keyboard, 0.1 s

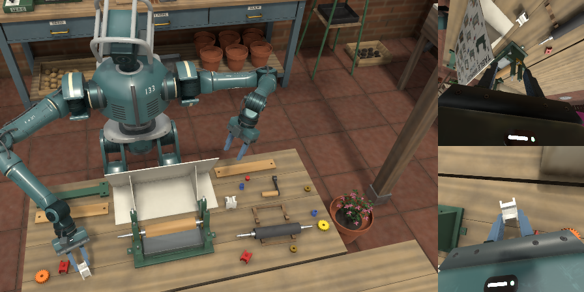R -412 1292 635, 33 81 -49, -83 0 -55, 29. L 104 1058 971, -30 91 -29, 69 1 -72, 54. Base. Camera 1372, 4 73 69, 100 -5 0

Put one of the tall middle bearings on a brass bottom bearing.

R> d15 r19 w11 e2 x29
